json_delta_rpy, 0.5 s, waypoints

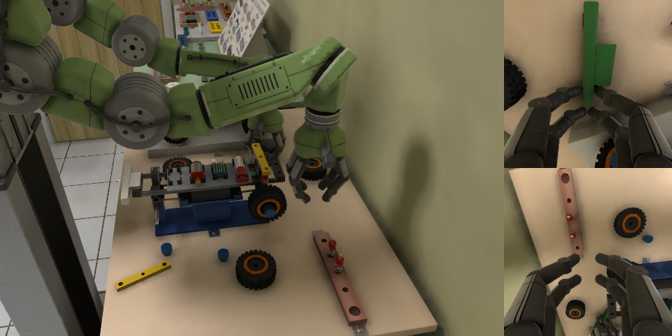R 507 -200 162, 0 0 -100, -100 10 0, 22, tips 19 -19 147, 18 19 147, -18 19 147, -18 -19 147. L 485 156 18, 5 9 -99, -88 47 0, 16, tips 19 16 146, 18 -17 146, -18 -9 145, -18 7 145. Base. Camera 281 -809 670, 14 80 -58, 99 -17 0

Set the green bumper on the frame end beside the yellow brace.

{"right": {"position": {"x": -8.7, "y": 6.2, "z": 10.4}, "grip": 0.07, "thumb": {"thumb_x": 0.0, "thumb_y": 7.4, "thumb_z": 0.0}, "index": {"index_x": 0.0, "index_y": -8.5, "index_z": 0.1}, "middle": {"middle_x": 0.0, "middle_y": -8.0, "middle_z": 0.1}, "ring": {"ring_x": 0.0, "ring_y": 6.9, "ring_z": 0.0}}, "left": {"position": {"x": -3.4, "y": -6.3, "z": 28.3}, "rotation": {"roll": 0.0, "pitch": 0.1, "yaw": -3.0}, "grip": 0.21, "thumb": {"thumb_x": 0.0, "thumb_y": 7.9, "thumb_z": 0.6}, "index": {"index_x": 0.0, "index_y": -7.5, "index_z": 0.9}, "middle": {"middle_x": 0.0, "middle_y": -15.0, "middle_z": 1.7}, "ring": {"ring_x": 0.0, "ring_y": 16.5, "ring_z": 1.6}}}
